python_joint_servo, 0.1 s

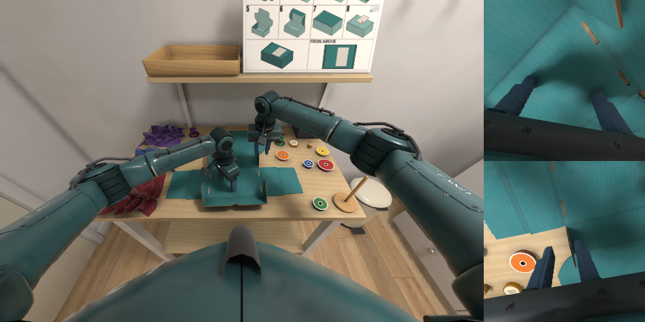R joints 76 13 -79 61 71 -88 45, 584 -79 95, 7 -1 -100, -3 100 -1, 30. L joints 62 17 -76 78 63 -88 4, 497 59 15, 1 -1 -100, 80 60 0, 83. Torso joints 378. Base. Head 0 46. Camera 108 0 528, 70 0 -72, 0 -100 0
right.servo_j([1.334, 0.231, -1.379, 1.064, 1.244, -1.533, 0.784])
right.gripper.move(0.030)
left.servo_j([1.083, 0.303, -1.323, 1.354, 1.098, -1.542, 0.072])
left.gripper.move(0.083)
torso.move(0.378)
base.move(0.000, 0.000, 0.000)
head.move(-0.001, 0.799)

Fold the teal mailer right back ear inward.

right.servo_j([1.340, 0.146, -1.376, 0.865, 1.210, -1.458, 0.680])
left.servo_j([1.068, 0.301, -1.340, 1.348, 1.084, -1.528, 0.062])
left.gripper.move(0.084)
